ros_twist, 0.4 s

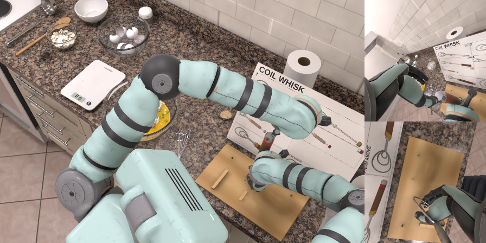R 457 17 71, 46 66 -60, -35 -48 -80, 24, tips 15 25 104, 18 64 107, 4 59 108. L 447 -4 370, 2 3 -100, -57 -82 -4, 42, tips 12 -12 105, 18 -67 106, 3 -67 105. Base. Camera -136 -192 1197, 45 37 -81, 61 -79 -2

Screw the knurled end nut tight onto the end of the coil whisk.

right_twist: {linear: {x: 0.001, y: 0.002, z: -0.001}, angular: {x: -0.09, y: 0.07, z: 0.00}}
right_gripper: {position: 0.009}
right_thumb: {thumb_x: 0.000, thumb_y: 0.000, thumb_z: 0.000}
right_index: {index_x: 0.000, index_y: 0.000, index_z: 0.000}
right_middle: {middle_x: 0.000, middle_y: 0.000, middle_z: 0.000}
left_twist: {linear: {x: -0.001, y: -0.001, z: 0.001}, angular: {x: 0.00, y: 0.01, z: 0.02}}
left_gripper: {position: 0.042}
left_thumb: {thumb_x: 0.000, thumb_y: 0.000, thumb_z: 0.000}
left_index: {index_x: 0.000, index_y: 0.000, index_z: 0.000}
left_middle: {middle_x: 0.000, middle_y: 0.000, middle_z: 0.000}
cmd_vel: {linear: {x: 0.000, y: 0.000}, angular: {z: 0.000}}
